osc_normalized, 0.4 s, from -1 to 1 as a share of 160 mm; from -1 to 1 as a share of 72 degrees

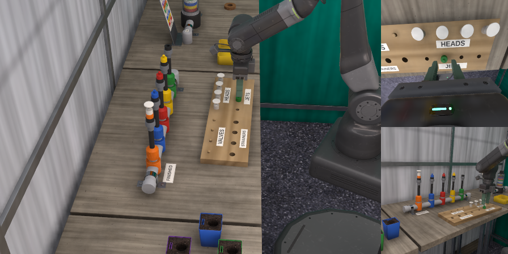R 461 63 64, 0 0 -100, 45 -89 0, 34. Base. Camera -189 1369 1063, 43 -66 -62, -84 -53 -1

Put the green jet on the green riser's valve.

[0.002, 0.004, -0.157, 0.000, 0.000, 0.000, 0.38, 0.000, 0.000, 0.000]
